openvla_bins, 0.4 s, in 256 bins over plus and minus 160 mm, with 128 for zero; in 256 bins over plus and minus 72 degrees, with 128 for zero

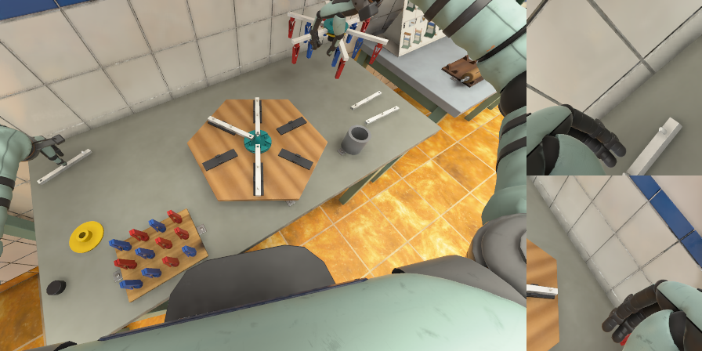R 145 -310 509, -2 48 88, -72 -62 32, 25, tips 12 21 104, 18 59 106, 3 59 105. L -600 -50 621, -1 48 88, 68 64 -34, 26, tips 13 -20 105, 18 -59 106, 3 -59 106. Base. Camera 587, 2 -48 -88

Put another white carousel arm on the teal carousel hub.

128 128 128 128 128 128 80 128 128 128 128 128 128 128 128 128 110 130 134 129 124 120 81 128 128 128 128 128 128 128 128 128 128 128 128
